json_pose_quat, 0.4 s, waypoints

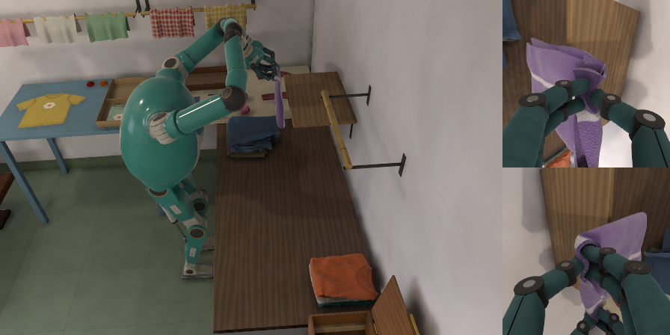R 486 -19 1273, 67 0 -74, -74 -1 -67, 0, tips 0 -8 145, 12 4 147, -12 4 147. L 492 101 1248, 67 -1 -74, 74 1 67, 1, tips 0 12 144, 12 -4 146, -12 -8 144. Base. Camera 332 -1594 2170, 2 74 -67, 100 -7 -5
{"right": {"position": [0.486, -0.019, 1.273], "rotation": [0.254, -0.664, 0.655, -0.257], "gripper": 0.000, "thumb": [0.000, -0.008, 0.145], "index": [0.012, 0.004, 0.147], "middle": [-0.012, 0.004, 0.147]}, "left": {"position": [0.492, 0.101, 1.248], "rotation": [0.258, 0.659, 0.661, 0.249], "gripper": 0.001, "thumb": [0.000, 0.012, 0.144], "index": [0.012, -0.004, 0.146], "middle": [-0.012, -0.008, 0.144]}, "base": [0.000, 0.000, 0.000]}

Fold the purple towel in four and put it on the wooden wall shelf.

{"right": {"position": [0.523, -0.021, 1.274], "rotation": [0.262, -0.661, 0.652, -0.265], "thumb": [0.000, 0.009, 0.136], "index": [0.012, -0.011, 0.140], "middle": [-0.012, -0.012, 0.139]}, "left": {"position": [0.526, 0.101, 1.249], "rotation": [0.265, 0.657, 0.659, 0.255], "gripper": 0.000, "thumb": [0.000, -0.002, 0.138], "index": [0.012, 0.008, 0.140], "middle": [-0.012, -0.001, 0.142]}}
